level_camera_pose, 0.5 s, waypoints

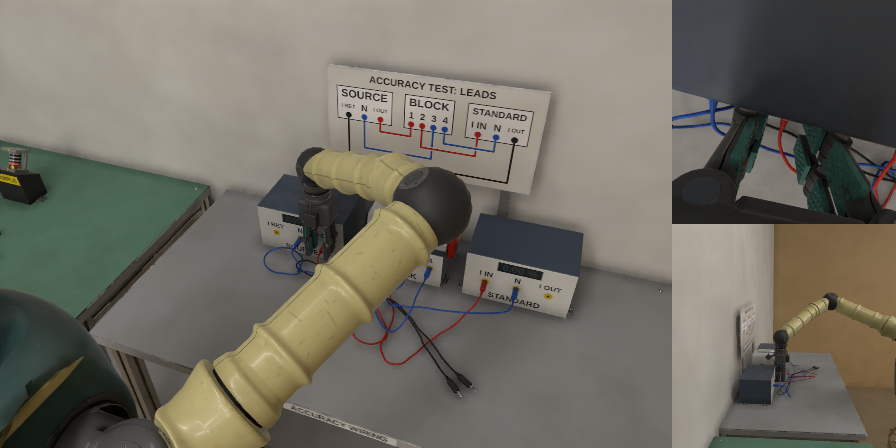R -70 899 1067, -1 100 -1, 92 0 -39, 34. Base. Camera 975, -2 61 79, 100 4 0
R482725517499600499592500461034 B500500500

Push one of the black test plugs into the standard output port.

R494715500499600500566500425034
